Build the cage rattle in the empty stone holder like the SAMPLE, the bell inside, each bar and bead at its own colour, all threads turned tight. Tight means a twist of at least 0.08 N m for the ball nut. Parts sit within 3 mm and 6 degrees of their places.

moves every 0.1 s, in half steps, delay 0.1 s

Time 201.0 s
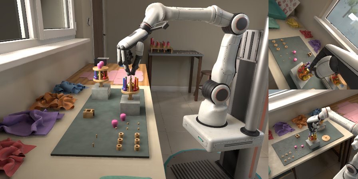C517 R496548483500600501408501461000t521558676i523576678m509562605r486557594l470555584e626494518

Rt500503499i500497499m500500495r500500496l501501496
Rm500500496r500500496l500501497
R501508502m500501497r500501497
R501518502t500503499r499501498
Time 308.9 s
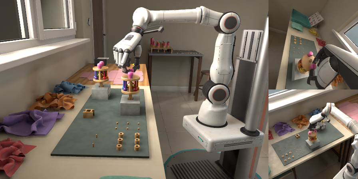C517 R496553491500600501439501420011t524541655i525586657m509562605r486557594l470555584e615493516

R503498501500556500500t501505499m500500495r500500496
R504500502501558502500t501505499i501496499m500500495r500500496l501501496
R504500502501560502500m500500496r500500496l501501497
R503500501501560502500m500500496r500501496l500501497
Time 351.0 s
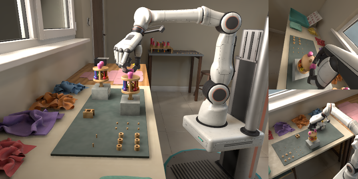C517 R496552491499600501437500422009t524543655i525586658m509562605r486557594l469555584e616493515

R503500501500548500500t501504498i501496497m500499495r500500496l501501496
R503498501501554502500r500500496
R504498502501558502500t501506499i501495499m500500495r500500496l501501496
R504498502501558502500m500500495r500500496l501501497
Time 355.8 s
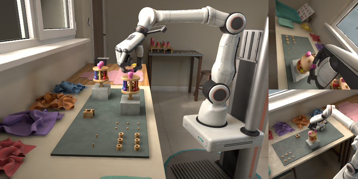C517 R496553491500600501421501439009t524544654i525586657m509562601r486557591l470556582e621493516

R503498501501558502500m500500496r500500496l501501496
R504498502501556502500m500500496r500501496
R504498502501554502500m500500496r500501496l500501497
R503498501501556502500m500500496r499501496l500501497
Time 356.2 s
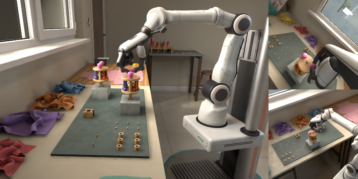C517 R497553491500600500403500477008t524545654i526586657m509562596r486557586l470557577e629494518

R503498501503558501500m500500496r499501496l500501497
R503500501502560499500m500501496l500501497
R503498501502566499500r500502498
R503498501503568501500
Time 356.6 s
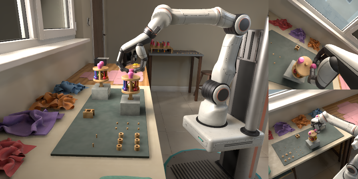C517 R497552491500600500402500522008t524545654i525586657m509563590r486558581l469559573e630495521

R502498499503570501500m500501499r500502499l500501499
R502498499502572499500
R502498499502572496500r499502499
R502498499502560496500
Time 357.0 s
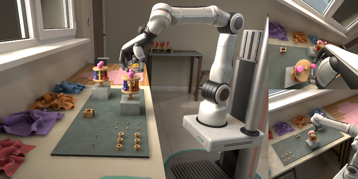C517 R497552491499600500427499568009t524545654i525586657m509564589r486560580l469560572e620493519

R502500499502546496500t501504499
R503500501501528497500t500502499i500498499r500499500
Rt500499500i500501500
hold
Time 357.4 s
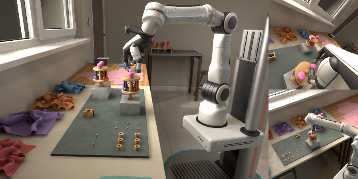C517 R498552491500600500450499586010t524544655i525586657m509564589r486560580l469560572e610493514

R501500502502498499500t500498500i500502500
Rt500498500i500502500
Rt500496500i500504500
Rt500495500i499506500m500498507r500498506l501498505
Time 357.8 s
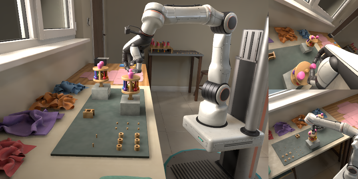C517 R498552491500600501449499586013t524542655i525589657m509564589r486560580l469560572e610493514

Rt500497500m500499508r500498505l500498504
Rt500499500m500500509r500498510l501497507
Ri500501499m500500508l500500505
R500498500500484500500m500499507r500500506l500501504
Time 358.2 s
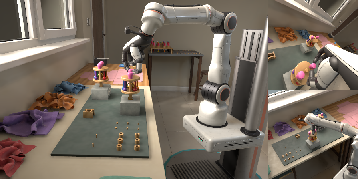C517 R498552491500600501449499586019t524538655i524594657m509563599r486557589l469556579e610493514

R497498502499448498500r500500503l501500502
R498498504497418499500m500500502r500500502l501500502
R498496504497412502500m500500501l501499502
R499496503498416504500
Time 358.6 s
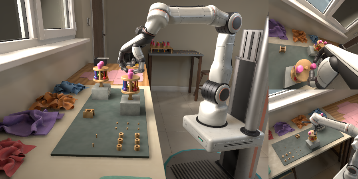C517 R497553491502600501418501557019t524538655i524595656m509562605r486557593l469557583e618493518

R499496503498426504500l500499501
R498496501498434504500l500499501
R498498501498438504500
R499498503498442501500
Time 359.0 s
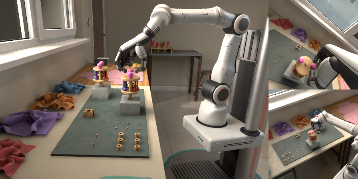C517 R497552491501600502400501507019t524538655i524595656m509562605r486557594l469556584e628494520

R499498503498444501500
R498498501497444502500
R498498501497444502500
R496498501498444501500
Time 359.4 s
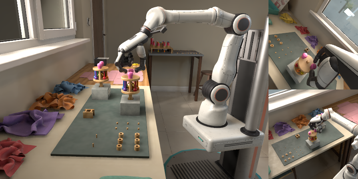C517 R496552491500600502406501465019t524538655i524595656m509562605r486557594l469555584e629494518

R497498499498442501500
R497498499497438499500
R500498500497438499500
R500500500497452499500t500505500i500495500
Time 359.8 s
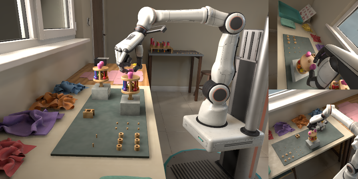C517 R496552491499600502430501428019t524538655i524595656m509562605r486557594l469555584e620493516

hold
Ri500495500
Rt500502500i500495500
R501500502502504499500i501495500
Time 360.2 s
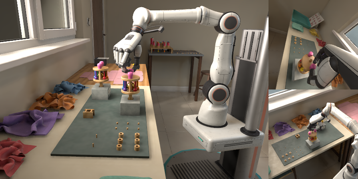C517 R496552490499600501442500418011t524543655i525590656m509562605r486557594l469555584e614493516

Rt500502500i501495500
R500498500500514500500t500499500i500499500
R501498502498534501500t500501499i500498499m500500499r500500499l501500499
R502500503500550500500t501504498i501497498m500500496r500500496l501501496
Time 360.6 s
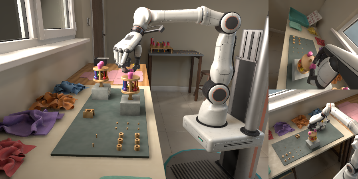C517 R495552491500600501435501424010t524543655i525586657m509562605r486557593l469555584e615493516

R504498502500558500500t501505498i501496498m500500495
R503498501501558502500t501506498i501495498m500500495r500500496l501501496
R503498501501558502500m500500496r500500496l501501497
R503498501501558502500m500500496r500501496l501501497
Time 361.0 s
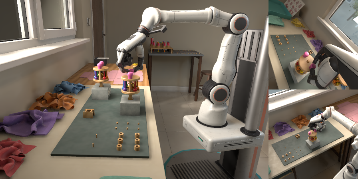C517 R496552491501600501410501456008t524544654i526585656m509562599r486557589l470557579e625494516

R503498501501560502500m500500496r500501496l500501497
R503498501501558502500m500500496r500501496l500501497
R503500501503558501500m500500496r500501496l500501497
R503500501503562501500m500501496r499501496l500501497
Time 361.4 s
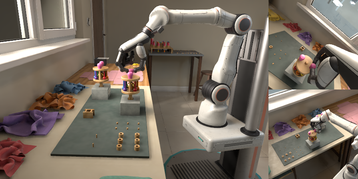C517 R497552491500600500400500499008t524544654i526586656m509562594r486558583l470558575e630495519

R500498500503568501500
R500498500502570499500m500502498r499502498
R502498499502570499500
R502498499503570498500
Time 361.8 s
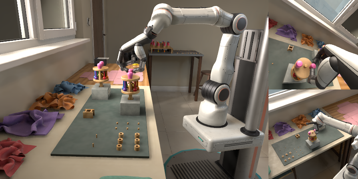C517 R497552491500600499412500547009t524545654i526586656m509564590r485560580l469559573e625494521

R502498499503570498500
R502500499502558499500
R502500499502542499500
R500498500501522497500
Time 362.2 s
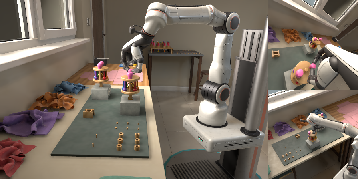C517 R497552491499600500442499581009t524545654i526586656m509564590r485560580l469559573e614493516

hold
hold
hold
Rt501502499i500498499
R501498502502498499500t499500500i500499500
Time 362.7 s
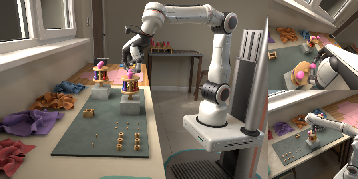C517 R497552490500600500447500585009t524544654i526586656m509564590r485560580l469559573e610493514

Rt500499500i500501500
R501500502500490500500t500499500i500502500
R499500503497456499500t500498500i500502500
R501498504497422499500t500497500i500503500
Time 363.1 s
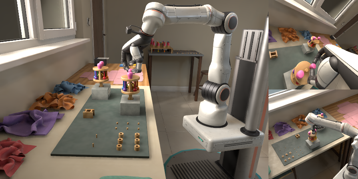C517 R497552490501600501440500580012t524543654i526588657m509564590r485560580l469559573e611493515

R501496504498414501500t500495500i499506500m500499506r500500504l501498503
R499498503499418503500t500497500m500499508r500498505l501496505
R498498501498426504500m500500508r501496506l501498507
R500496500498434504500m500500508r500498507
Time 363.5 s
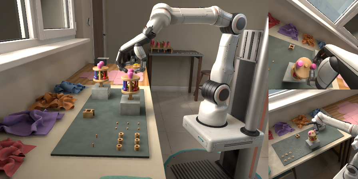C517 R497553491502600502405501531018t524539654i525594657m509563596r486558584l469556577e624494520

R500496500497440502500m500499507r500500506l500500503
R498498501497442502500m500499505r500501505l500500502
R498498501497444502500r500500503l500500502
R498498501497444502500r500500502l501500502
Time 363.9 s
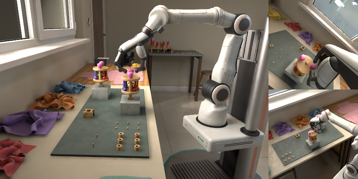C517 R496552491501600502401501486018t524538654i525594657m509562605r486557592l469556582e629494519

R498498501498444501500m500500501l501500502
R498500501498444501500r500500501
R498498501497440499500l500499502
R500498500497438499500
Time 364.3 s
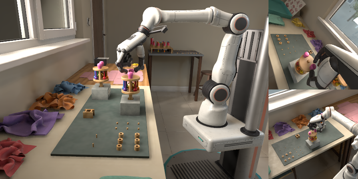C517 R496552491500600502416501446018t524538654i525594657m509562605r486557594l470556584e626494516

R499498498497438499500
R499500498497452499500t500505500i500495500
hold
Ri500495500
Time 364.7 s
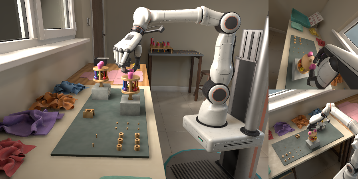C517 R496553491499600502442501418014t524541654i525591657m509562606r486557594l469555585e615493516

R501498502499502498500t500502500i500495500
R501498502499504498500t500502500i500495500
R501498502500504500500t500498500i500498500
R501498502500516500500t500500499i500498498m500500499r500500499l501501499
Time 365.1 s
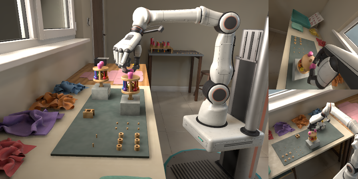C517 R496552491500600501441501419010t524543655i525587657m509562605r486557594l469555585e614493516

R501500502500538500500t501503498i501496497m500500496r500500496l501501497
R503500501500552500500t501505498m500499495l501501496
R503498501501558502500t501506499i501496499m500500495r500500496l501501496
R503498501501560502500m500500495r500500496l501501496
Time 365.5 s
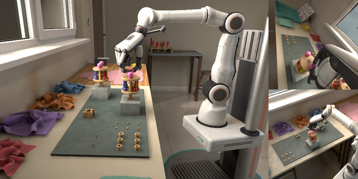C517 R496553491501600501421501439009t524544654i525585655m509561601r486557590l470556581e620493516

R503498501501558502500i500496499m500500496r500500496l501501497
R503498501501556502500i500495499m500500496r500501496l500501497
R503500501501556502500m500500496r500501496l500500497
R503500501503550501500t501505498m500500496r499501496l500501497
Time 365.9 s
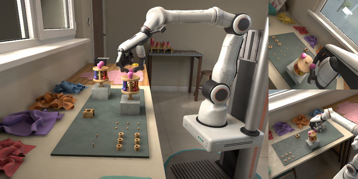C517 R496552491500600500402500478008t524544654i525585657m509562595r486558585l470558577e629494518

R501500502503540501500m500500496r499501496l500501497
R500500500503524501500
Rm500502498r500502498l500501498
hold
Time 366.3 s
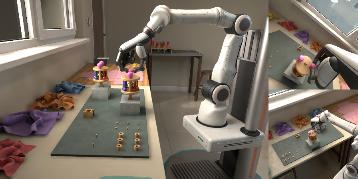C517 R496552491500600501400500503008t524544654i525585657m509562591r486558581l469559573e630495520

hold
Rm500501499r499502499
hold
R502502499
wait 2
R502502499499526498500
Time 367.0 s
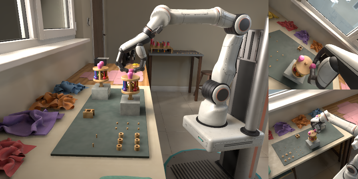C517 R496552491500600501400500502009t524544654i525585657m509564589r485561579l469560572e630494520

R503502501499554498500
R502502499500570500500
R502500499503576501500
R502500499503578498500
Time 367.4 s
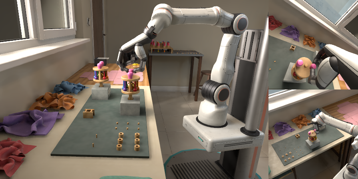C517 R497552491500600499409500541009t523544654i525585656m509564589r485561579l469560572e626494521

R502500499503578498500
R502500499502566499500
R503502501502548499500
R504500502501528497500
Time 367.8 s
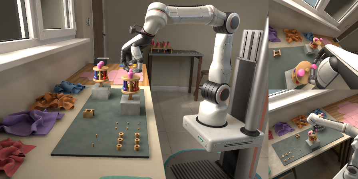C517 R497552490499600500441500580009t524545654i525585657m509564589r485561579l469560572e614493516

hold
hold
Rt502503499i501496498
R501500502502498499500t500501500i500499500
Rt500499500i500501500
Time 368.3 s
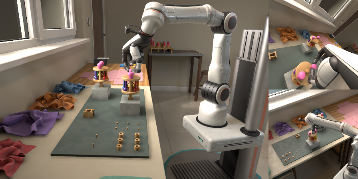C517 R497552490500600500447500585009t524545654i525585657m509564589r485561579l469560572e610493514

R501500502500490500500
R501500502500456500500t500498500i500502500
R499500503498420501500t500497500i500502500
R501498504498412501500t499495500i499506500m500499502r500499501l500499501
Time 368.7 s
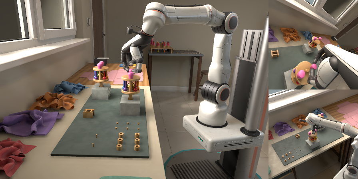C517 R497553490501600501436500577011t524543654i525587657m509564589r485561579l469560572e613493516

R499496503498420504500t500496500i499507499m500499507r501496504l501497504
R498496501498424504500t500498500m500497511r500497509l502496506
R499496503498432504500i500502500m500498511l501498507
R498496501497440502500m500500508r500500504
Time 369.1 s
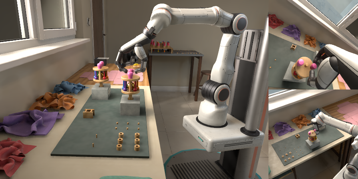C517 R497553490502600502403501525019t524538654i524594656m509562596r486558585l469556576e626494521

R498498501497444502500r500500503l500500502
R497498502498444504500m500500502r500500503l501500502
R498498501498444504500r500500503l501500502
R498496501498444501500m500500501r500500503l501500503
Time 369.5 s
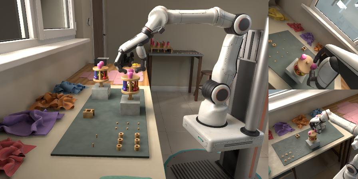C517 R496553491501600502402501481019t524538654i524595657m509562604r486558590l469556581e629494519

R498496501498442501500
R498498501497440499500
R498498501497438499500
R497500499497436499500
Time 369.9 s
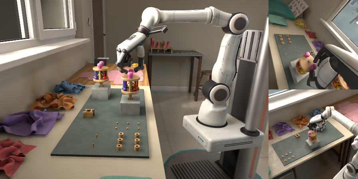C517 R496553490500600502419501442019t524538654i524595657m509562605r486558593l470555584e623493516

R497498499497450499500t500505501i500495500
R498500501
Rt501504500i501495500
R501498502500502500500t501497500i501495500
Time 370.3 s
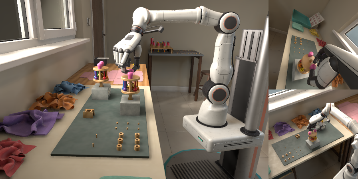C517 R496553490500600501443501418013t524542655i524591657m509562605r486558593l470555584e614493516

R501498502500504500500t500496500i500495500
R501498502500504500500i500495500
R501500502500516500500i501495500
R501500502500538500500i501494500
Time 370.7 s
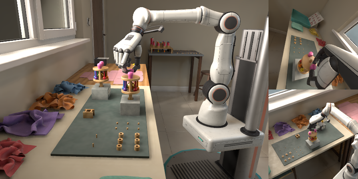C517 R496553490500600501441501419013t524539655i525586657m509562605r486558593l470555584e615493516

R503498501500554500500t500505499i500499499
R504498502501558502500t501507499i500498498m500500497r500500498l500500498
R502498503501558502500t501508498i501497497m500499495r500500496l501500496
R502498503501558502500i501495497r500500496l501501496
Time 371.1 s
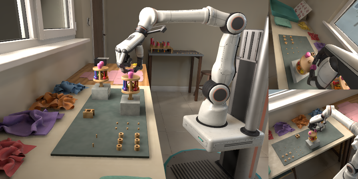C517 R496553490501600501417501444010t524541655i526583657m509562604r486558593l470556584e623493516

R501498502501558502500t501506498i501494497m500500495r500500496l501501496
R501498502501554502500i500495498m500500495r500500496l501501496
R502498503501548502500m500500496r500501496
R502498503501540502500m500500496r500501496l500501497
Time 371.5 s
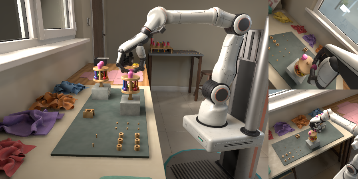C517 R496553490501600500401501483007t524544654i526583656m509561597r486557587l470557578e629494519

R502498503501524502500m500500496r500501496l500501497
Rm500500496r499501496l500501497
Rm500501497
Rm500502498r499502498l500501498
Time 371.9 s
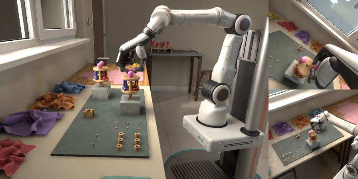C517 R496553490499600501400499502005t525545654i526582656m509561592r486559582l470558574e630495520

Rt500502500i501497499m500501499r500501499l500501499
Rt500501500i500499500m500499501l500500501
R501498504t500499500i500501500r500499501
Rt500499500
Rt500498499i500502499
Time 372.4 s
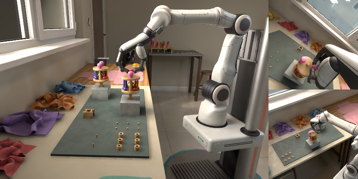C517 R496552490499600501400499502007t525544654i526583657m509562591r486559581l469559573e630495520

R502500503499500498500t499498499i499502499
Rt499494501i499507500m500500502r500499502l501499501
Rt499493500i499511500m500500508r500497504l500499502
Rt499496500i499508500m500500509r500499508l501497505
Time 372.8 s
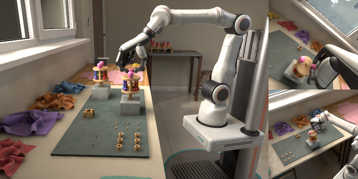C517 R496552491500600501400500502013t525540654i525588656m509562592r486558582l469558574e630495520

Rt500501500i500503500m499500509r500500507l501498508
Rm499500506r500501505l501499506
Rr500500503l500501504
Rm500501502r500500503l501500502
